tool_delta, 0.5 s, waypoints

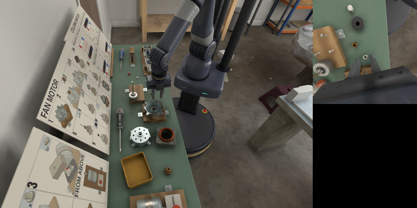R 36 619 608, 0 100 0, 98 0 20, 30. Base. Camera 652, 4 75 67, 100 -5 0

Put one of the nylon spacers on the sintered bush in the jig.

R500500518500500499500
